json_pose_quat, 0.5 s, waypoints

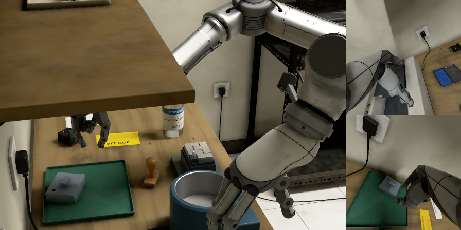R 690 -619 141, -1 0 -100, 79 -61 -1, 14, tips 15 29 134, 17 72 136, 7 47 80, -11 43 72. L 673 -27 318, 0 0 -100, -100 0 0, 104, tips 9 10 133, 25 -112 135, 6 -113 135, -11 -113 131. Base. Camera 1039 397 773, -44 -77 -47, -87 49 0
{"right": {"position": [0.690, -0.619, 0.141], "rotation": [0.003, -0.897, -0.442, 0.006], "gripper": 0.014, "thumb": [0.015, 0.029, 0.134], "index": [0.017, 0.072, 0.136], "middle": [0.007, 0.047, 0.080], "ring": [-0.011, 0.043, 0.072]}, "left": {"position": [0.673, -0.027, 0.318], "rotation": [0.001, -0.707, 0.707, 0.001], "gripper": 0.104, "thumb": [0.009, 0.010, 0.133], "index": [0.025, -0.112, 0.135], "middle": [0.006, -0.113, 0.135], "ring": [-0.011, -0.113, 0.131]}, "base": [0.000, 0.000, 0.000]}

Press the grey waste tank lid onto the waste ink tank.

{"right": {"position": [0.761, -0.641, 0.075], "rotation": [-0.001, -0.904, -0.427, -0.001], "index": [0.016, 0.071, 0.135], "ring": [-0.011, 0.044, 0.071]}, "left": {"rotation": [0.000, -0.707, 0.707, 0.001]}}
